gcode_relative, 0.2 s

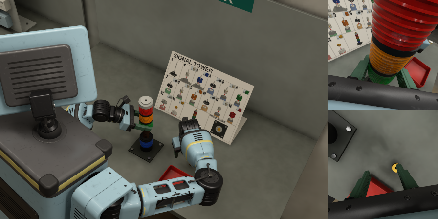R 521 -163 79, 9 12 -99, 85 -53 2, 60. L 478 9 182, 64 -64 -42, -71 -71 1, 56. Base. Camera -337 -739 1521, 51 42 -75, 65 -76 3

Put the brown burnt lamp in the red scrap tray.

T1 G91 G1 X-17.3 Y22.2 Z5.4 A5.0 B-3.5 C-1.9 S59.9
T2 G91 G1 X0.0 Y-0.1 Z25.0 A0.0 B0.0 C0.0 S48.3
